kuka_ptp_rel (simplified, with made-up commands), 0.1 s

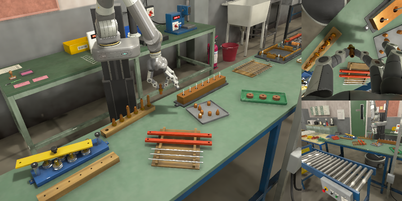R joints -14 29 31 133 -40 25 -16, 346 279 175, 1 7 -100, 14 99 7, 8, tips 0 -17 175, 30 94 176, 0 14 177, -30 96 176. Torso joints 932. Base. Camera 1590 191 801, -87 2 -50, 7 99 -9

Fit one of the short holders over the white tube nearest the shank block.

PTP_REL {A1 -3.45, A2 0.85, A3 -0.12, A4 -1.69, A5 0.14, A6 1.17, A7 2.50}
GRIP(0.0)
